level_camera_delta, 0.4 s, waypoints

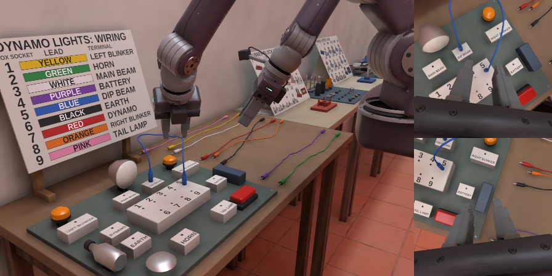R 98 272 907, -49 86 17, 14 -11 98, 32. L -73 277 813, -10 84 53, 98 -1 21, 32. Base. Camera 468, 0 34 94, 100 0 0

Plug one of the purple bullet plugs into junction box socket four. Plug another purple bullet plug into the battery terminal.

R596508625534490468500 L568506545479508521500 B500500500
